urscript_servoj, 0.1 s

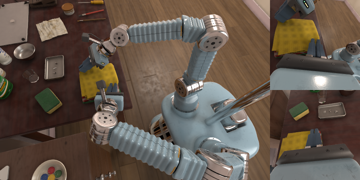R joints -97 17 -118 101 27 32 141, 558 -356 828, 80 -2 -60, -3 -100 0, 2. L joints -29 43 15 59 29 72 104, 461 -227 826, -30 -79 -54, -94 35 0, 7. Torso joints 204. Camera 483 69 1384, -16 -41 -90, -94 33 2
servoj([-1.6879, 0.3005, -2.0624, 1.7687, 0.4726, 0.5571, 2.4662]) # right
rq_move(248) # right
servoj([-0.5018, 0.7565, 0.2644, 1.0297, 0.5129, 1.2644, 1.8225]) # left
rq_move(237) # left
set_torso([0.204])

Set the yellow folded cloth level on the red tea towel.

servoj([-1.6808, 0.2975, -2.0570, 1.7624, 0.4696, 0.5615, 2.4681]) # right
rq_move(205) # right
servoj([-0.5010, 0.7532, 0.2642, 1.0316, 0.5130, 1.2667, 1.8240]) # left
rq_move(207) # left
